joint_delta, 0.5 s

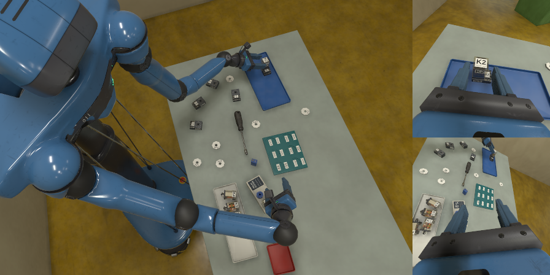R joints -6 45 56 55 -105 53, 629 18 1106, -23 77 -60, 63 59 51, 64. L joints 65 11 68 50 -34 118, 411 701 883, 70 50 -50, 58 -82 -1, 50. Torso joints 776. Base. Camera 588 -339 2294, -20 36 -91, 95 31 -9

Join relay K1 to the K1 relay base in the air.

L507435640477368379490 B500500500
